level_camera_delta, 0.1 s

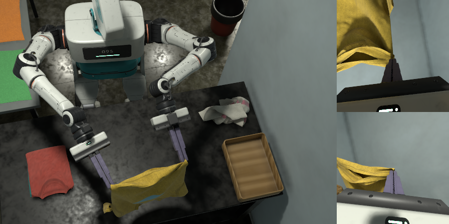R -88 1432 404, 50 24 -83, -86 4 -51, 2. L 159 1430 500, 34 34 -88, 93 0 36, 2. Base. Camera 1882, 7 90 43, 100 -7 0

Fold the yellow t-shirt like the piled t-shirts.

R500500500500500500498 L500500500500500500498 B500500500
